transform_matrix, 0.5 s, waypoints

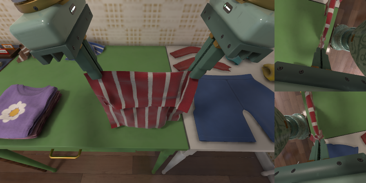R 389 -116 1082, 7 20 -98, 100 0 7, 4. L 386 82 1082, 8 -21 -98, -100 -1 -8, 2. Base. Head 0 50. Camera 197 0 1247, 64 0 -77, 0 -100 0
right matrix: -0.017 0.997 0.069 0.389 0.979 0.003 0.203 -0.116 0.202 0.071 -0.977 1.082; gripper: 0.004
left matrix: -0.006 -0.997 0.076 0.386 -0.978 -0.010 -0.208 0.082 0.208 -0.076 -0.975 1.082; gripper: 0.002
base: 0.000 0.000 0.000
head: 0.001 0.873

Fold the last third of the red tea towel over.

right matrix: -0.017 0.998 0.068 0.390 0.980 0.003 0.200 -0.116 0.199 0.070 -0.977 1.082; gripper: 0.000
left matrix: -0.006 -0.997 0.076 0.388 -0.978 -0.010 -0.207 0.082 0.207 -0.076 -0.975 1.082; gripper: 0.000
base: -0.010 0.000 0.000
